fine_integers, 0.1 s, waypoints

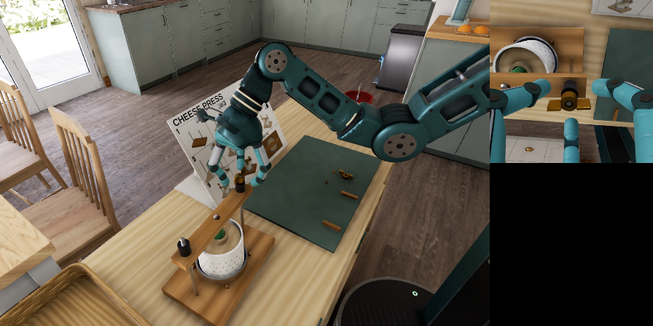R 597 -32 228, 3 1 -100, -84 -54 -3, 54, tips 0 -35 153, 30 18 153, -31 18 152. Base. Camera 542 436 626, 7 -79 -61, -100 -7 -3
59735,-3244,22769,-27402,14897,-284,5399,0,-3520,15268,3032,1750,15272,-3090,1784,15235,0,0,0

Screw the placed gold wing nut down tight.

58867,-5206,22770,-26414,14044,-1249,5444,0,-3529,15265,3024,1795,15266,-3130,1745,15229,-19,1,-2
